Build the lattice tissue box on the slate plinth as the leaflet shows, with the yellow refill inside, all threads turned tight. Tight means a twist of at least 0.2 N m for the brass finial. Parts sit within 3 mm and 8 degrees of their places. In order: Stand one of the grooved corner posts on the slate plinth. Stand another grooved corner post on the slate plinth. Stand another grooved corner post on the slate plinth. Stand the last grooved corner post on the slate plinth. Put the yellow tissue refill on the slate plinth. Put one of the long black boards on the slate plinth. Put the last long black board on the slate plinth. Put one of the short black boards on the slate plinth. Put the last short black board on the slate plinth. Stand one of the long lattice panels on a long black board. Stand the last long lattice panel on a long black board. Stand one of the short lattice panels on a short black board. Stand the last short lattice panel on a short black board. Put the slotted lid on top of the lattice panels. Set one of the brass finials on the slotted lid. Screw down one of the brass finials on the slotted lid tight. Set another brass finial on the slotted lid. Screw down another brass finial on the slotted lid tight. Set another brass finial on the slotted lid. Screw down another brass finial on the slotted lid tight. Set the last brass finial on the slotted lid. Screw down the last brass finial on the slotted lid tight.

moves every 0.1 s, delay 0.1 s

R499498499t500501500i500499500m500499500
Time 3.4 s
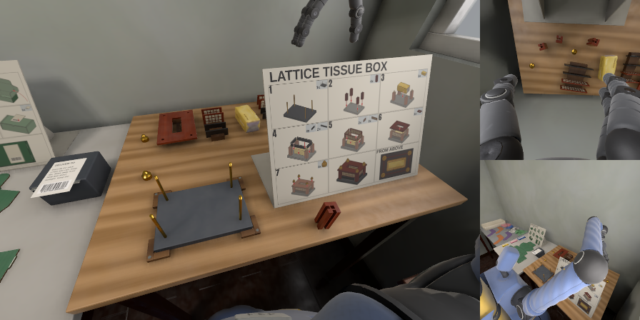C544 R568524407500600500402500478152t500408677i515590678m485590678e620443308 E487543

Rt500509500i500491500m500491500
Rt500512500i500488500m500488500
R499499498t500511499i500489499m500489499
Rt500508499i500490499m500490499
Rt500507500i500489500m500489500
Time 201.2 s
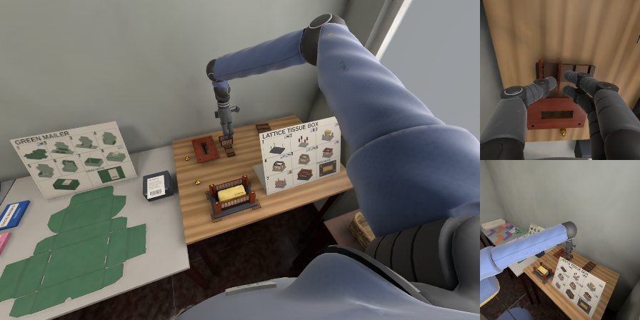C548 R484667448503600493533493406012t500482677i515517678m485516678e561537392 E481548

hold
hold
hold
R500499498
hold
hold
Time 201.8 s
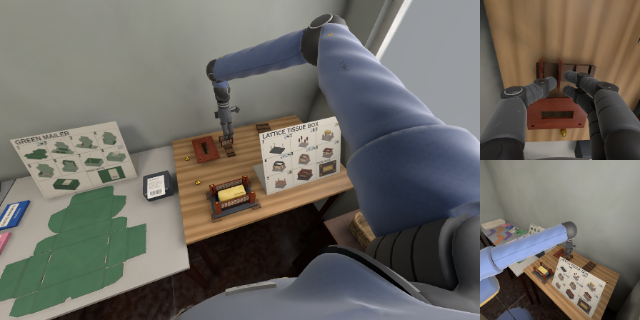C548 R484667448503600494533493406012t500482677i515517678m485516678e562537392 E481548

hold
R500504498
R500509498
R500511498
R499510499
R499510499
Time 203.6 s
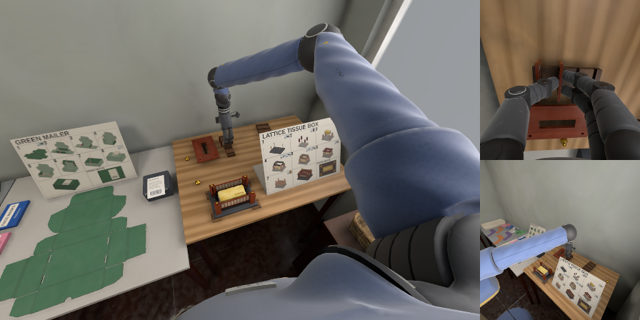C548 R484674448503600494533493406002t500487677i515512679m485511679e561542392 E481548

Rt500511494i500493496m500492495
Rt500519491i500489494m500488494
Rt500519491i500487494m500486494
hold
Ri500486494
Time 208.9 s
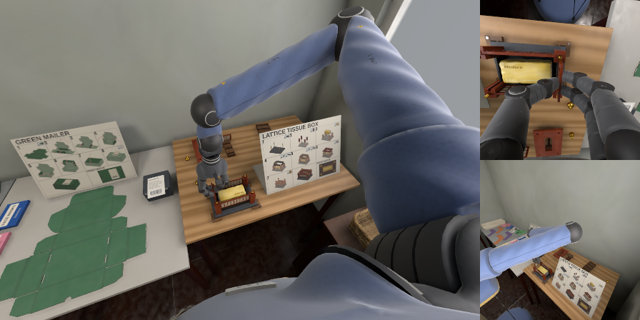C548 R477656350493600497406492467000t500489676i515511677m485510678e576533391 E481548

hold
R499499498501500500500
hold
hold
hold
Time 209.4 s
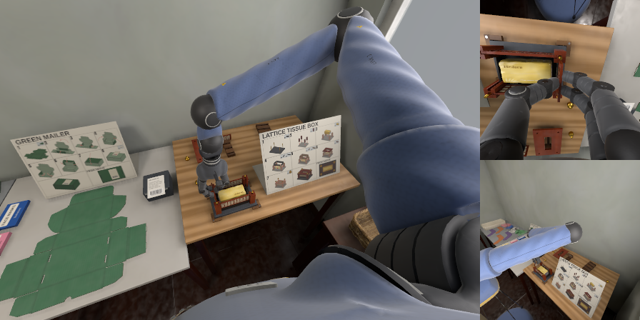C548 R477656350493600498406492466000t500489676i515511677m485510678e575533391 E481548

R500505499
R500513499
R499517499
R499517499
R499514499
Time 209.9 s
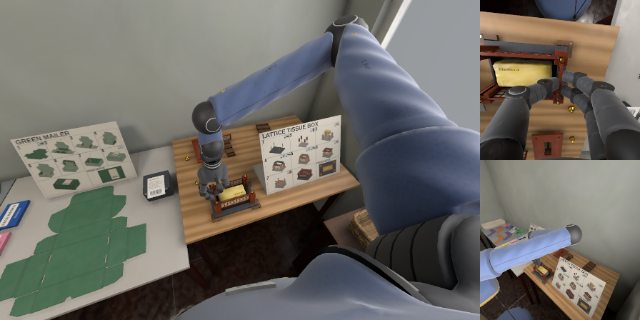C548 R477663350493600498406493466000t500489676i515511677m485510678e575537391 E481548

R500509499
R500503498
hold
R499499499501500500500
R499499499e502499500
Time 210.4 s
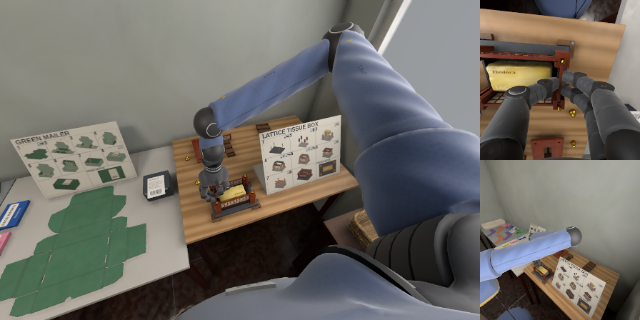C548 R477666350493600498406492466000t500489676i515511677m485510678e574541392 E481548

Re503498500
hold
Rt500513494i500490496m500489496
Rt500505498i500496499m500496499
Rt500499500i500501500m500501500
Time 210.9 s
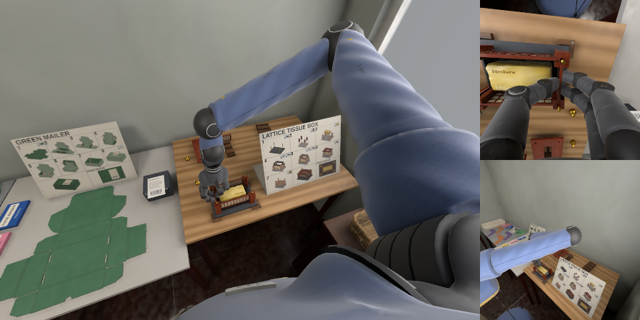C548 R477667350493600498406493466000t500488676i515511677m485510678e574541392 E481548

Rt500498500i500502500m500502500
Rt500497500i500503500m500503500
Rt500497500i500503500m500503500
hold
Rt500498500i500502500m500503500
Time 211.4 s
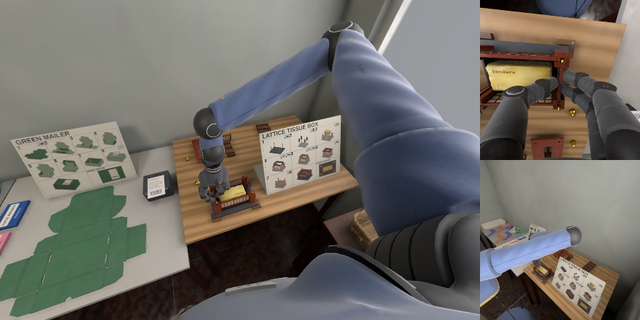C548 R477667350493600498406493466007t500484676i515514678m485514678e574541392 E481548

hold
Rt500499500i500501500
Rt500499500i500501500
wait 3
R499498499
R499492499
R499484499
R499475501500499500500
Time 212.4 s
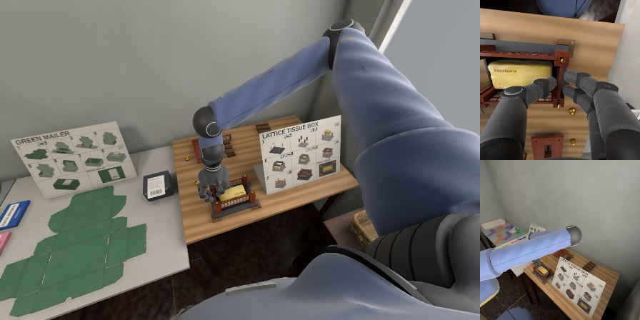C548 R477664350493600499406493466012t500482676i515516678m485516678e574540391 E481548

R500470506500497500500
R501476523500490500500e517481495
R501487541500483499500e519487496
R501495553500478499500e515492496
R502499557500476499500e511495497
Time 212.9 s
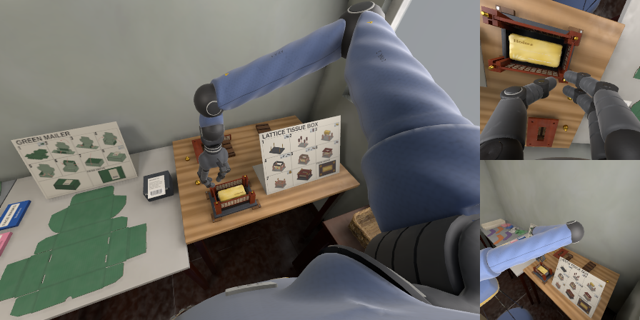C548 R477654364493600497414493449012t500482676i515516678m485516678e580531390 E481548

R501499558500476500500e507497498
R501499558500475500500e502495499
R502500558501475500500e496495500
R502499558501475500500e491495501
R502500558501475500500e485496502
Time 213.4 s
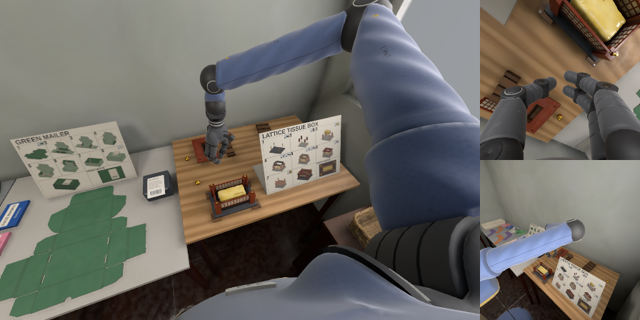C548 R479654396496600493447492415012t500482676i515516678m485516678e582527389 E481548

R501500558502475500500e481495502
R502500559502476500500e477495502
R502499558502476500500e473495502
R502499557502475500500
R501500557502475500500
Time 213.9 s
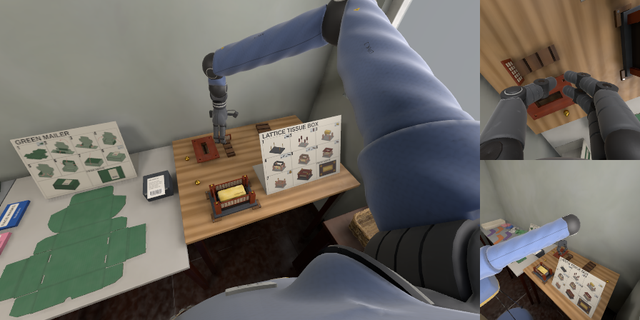C548 R480654429499600492492492401012t500482676i515516678m485516678e571523389 E481548

R501503555502476500500e463511504
R501508550502479499500e464522505
R501518536502484499500
R500526522502490500500e479529504
R500524509502495500500e489532504
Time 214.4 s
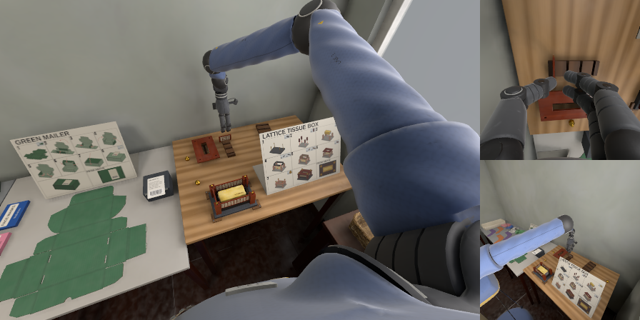C548 R481661456502600492530492405012t500482676i515516678m485516678e554529391 E481548

R500517501
R499509498
hold
hold
hold
